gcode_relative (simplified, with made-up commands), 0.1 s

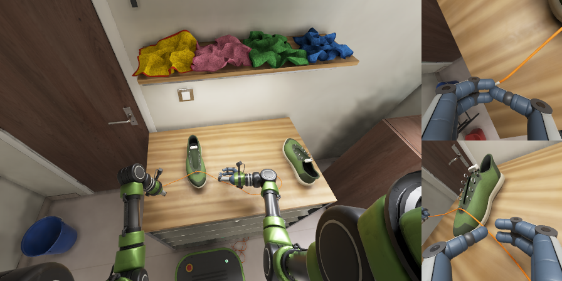R 506 -125 955, 61 62 -50, 46 -79 -41, 11, tips 0 -15 130, 12 13 130, -12 13 130. L 466 209 955, 30 14 -94, -50 -82 -28, 0, tips 0 5 128, 12 -4 130, -12 -4 130. Base. Camera 106 -11 1787, 59 -9 -80, -15 -99 0

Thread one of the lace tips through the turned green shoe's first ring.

T1 G91 G1 X0.0 Y0.0 Z0.0 A0.0 B0.0 C0.0 S10.4
T2 G91 G1 X-9.6 Y27.5 Z-1.0 A1.3 B-0.4 C0.1 S0.0
